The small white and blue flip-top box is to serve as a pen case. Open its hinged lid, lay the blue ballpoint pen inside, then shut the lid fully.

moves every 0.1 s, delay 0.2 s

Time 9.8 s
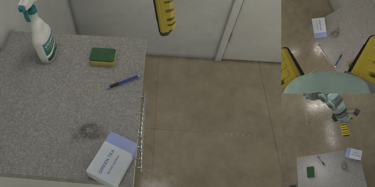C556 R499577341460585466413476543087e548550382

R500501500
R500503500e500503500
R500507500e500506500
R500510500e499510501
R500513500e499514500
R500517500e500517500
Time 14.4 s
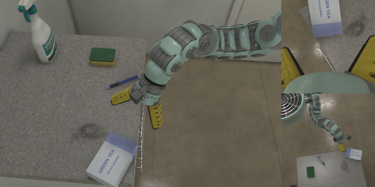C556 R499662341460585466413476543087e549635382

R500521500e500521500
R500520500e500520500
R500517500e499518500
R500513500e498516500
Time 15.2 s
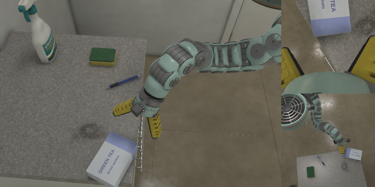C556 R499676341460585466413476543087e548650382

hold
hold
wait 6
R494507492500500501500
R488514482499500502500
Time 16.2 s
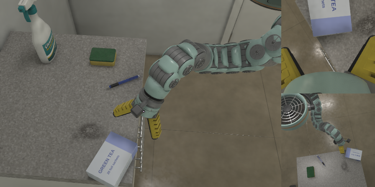C556 R499677341460585466413476543087e548650382

R483520473498500503500
R481522472498500504500
R483522476
R487521483499500503500
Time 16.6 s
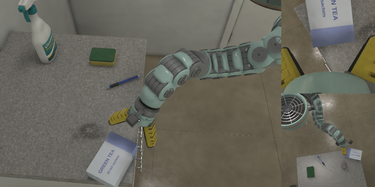C556 R494682335458584465413475543087e548652376

R491521493
R494519499
R497512502
hold
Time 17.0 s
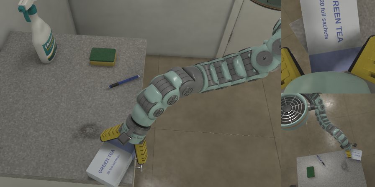C556 R489691327456582463414473543087e547654367

hold
R499500500
hold
R499502500
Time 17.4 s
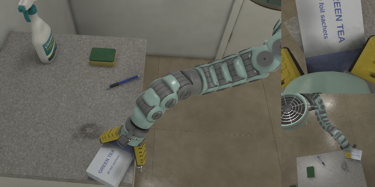C556 R488694328455582463414472543087e547655367

R499504500
R499505500
R500500500
hold
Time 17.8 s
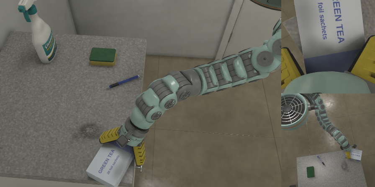C556 R488695328455581463414472543087e547655367

hold
hold
R500500500
hold
hold
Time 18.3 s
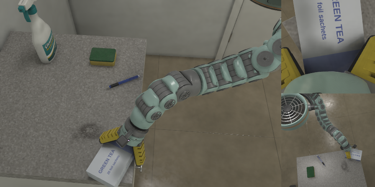C556 R488695328455582463414472543087e547655367

hold
R500501500500500500491
hold
hold
R500501500
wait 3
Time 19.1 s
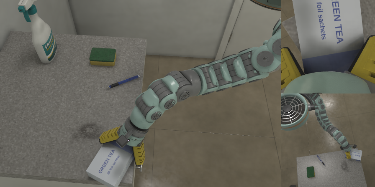C556 R488695328455581464415472544086e547655367

hold
hold
R502503499500499499494
hold
hold
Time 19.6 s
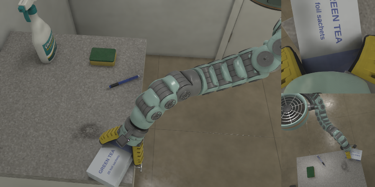C556 R487694328454581464415471544083e547656367

R501503499499500498500
hold
hold
hold
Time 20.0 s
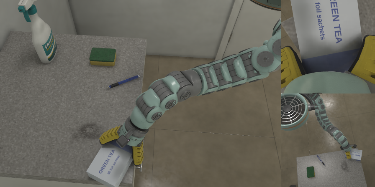C556 R487694328454581464415471544082e547656367

R502501499497499494500
R503499499495499490500
R503497499493499486500
R503497499493499484500
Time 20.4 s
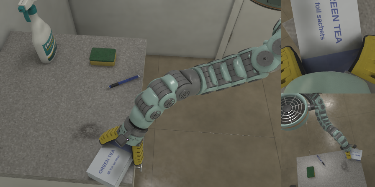C556 R487694328457582462414475544082e547655367

R502496500492499483500
R502496500492499484500
R503496500492500485500
R503497500493500486510
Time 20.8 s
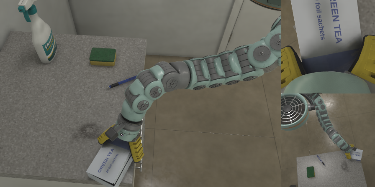C556 R487691328473585454411496546081e541649367

hold
R503502500498499495500
hold
hold
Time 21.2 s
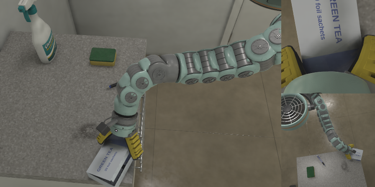C556 R487688328484584448412511545081e535642367

hold
hold
hold
R502493500
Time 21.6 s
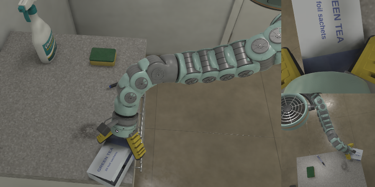C556 R488689328486584448412513545087e535642367

R505486497501501500500
R512484490505503502500
R521486481508505503500
R531488475511507503500e524504482
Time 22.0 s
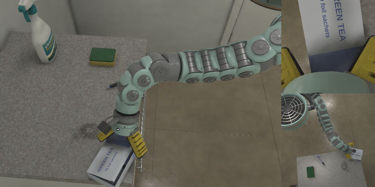C556 R489685327486585449412513546087e535642367

R535487472512509504500e525499477
R532490472512509505500
R527495476511508504500
R522499479510507503500
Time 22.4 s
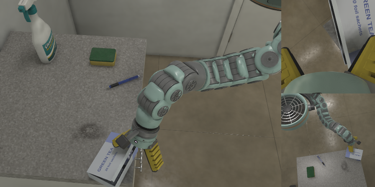C556 R501680318475590464417499556087e544643361

R519501482510506503500
R514509487508505502500
R508517492
R503527497502501501500
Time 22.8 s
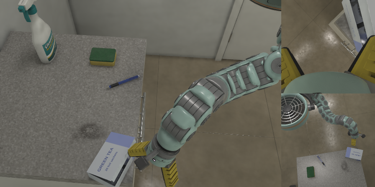C556 R510680310468593480423487562087e552643350

R501533500
R500532501
R497525502
R492513504
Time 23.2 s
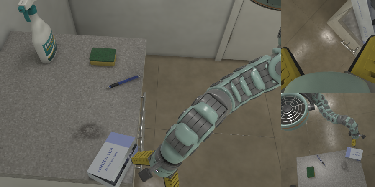C556 R512691308467593484424484563087e556647347

R489504506
R488496507
R490491506499501501500
R491485506499501502500
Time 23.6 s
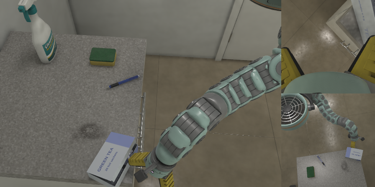C556 R508696310467593484424484563087e556650347

R491481506499501503500
R487478508499502504500
R483477512499502505500
R477478515499502505500
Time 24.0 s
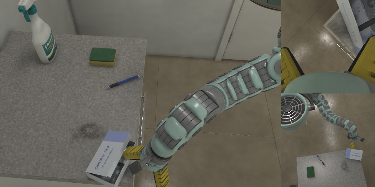C556 R504689313464592483426483565087e554647349

R474482517499502505500
R472488517499503505500
R474494517499502505500
R483497511499501504500
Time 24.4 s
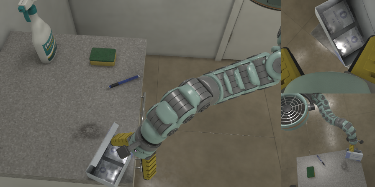C556 R495681319457588482429479567087e550643351

R495498504
R508498496500501501500
R515497492
R513499494
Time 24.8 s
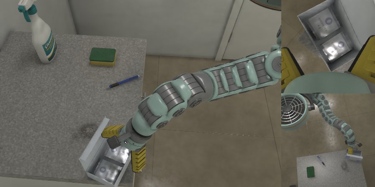C556 R489679322453586482431477569087e548641353

hold
hold
hold
R497502502500498500500
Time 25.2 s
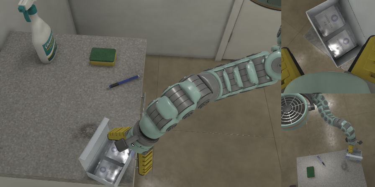C556 R493679320452586483432476569087e550643354

R493503504500497500500
R489502506500497500500
R487500506
R486499507
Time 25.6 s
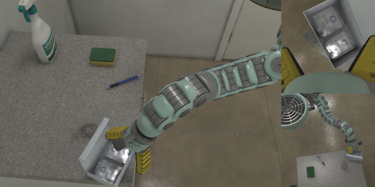C556 R491680321453586482430476567087e549643354

R487499507
R496499502
R506500497
R514501494
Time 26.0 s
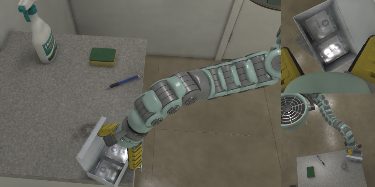C556 R486679324453586481429477567087e547640353

R515500493
R510500495
hold
R500500499500500500500
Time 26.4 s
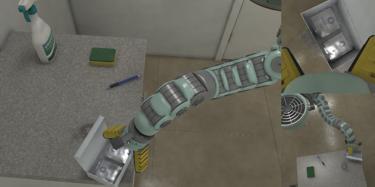C556 R491679322453586481429476567087e548642354

hold
R501500502500500500460
R501501514501502498460
R501501529501504495460
